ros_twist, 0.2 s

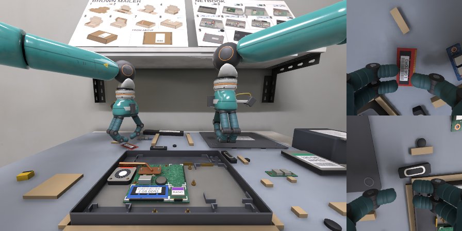R 523 -146 856, 0 0 -100, -100 5 0, 20, tips 0 -19 130, 12 18 131, -12 18 131. L 588 160 832, 0 -1 -100, 82 -57 0, 15, tips 0 17 129, 12 -15 131, -12 -15 130. Base. Head 0 8. Camera 189 0 977, 99 0 -14, 0 -100 0

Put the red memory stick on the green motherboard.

right_twist: {linear: {x: 0.000, y: 0.000, z: 0.000}, angular: {x: 0.00, y: 0.00, z: 0.00}}
right_gripper: {position: 0.020}
right_thumb: {thumb_x: 0.000, thumb_y: 0.000, thumb_z: 0.000}
right_index: {index_x: 0.000, index_y: 0.000, index_z: 0.000}
right_middle: {middle_x: 0.000, middle_y: 0.000, middle_z: 0.000}
left_twist: {linear: {x: 0.002, y: -0.002, z: -0.002}, angular: {x: 0.00, y: 0.00, z: 0.00}}
left_gripper: {position: 0.016}
left_thumb: {thumb_x: 0.000, thumb_y: 0.000, thumb_z: 0.000}
left_index: {index_x: 0.000, index_y: 0.000, index_z: 0.000}
left_middle: {middle_x: 0.000, middle_y: 0.000, middle_z: 0.000}
cmd_vel: {linear: {x: 0.000, y: 0.000}, angular: {z: 0.00}}
head: {pan: 0.00, tilt: 0.00}
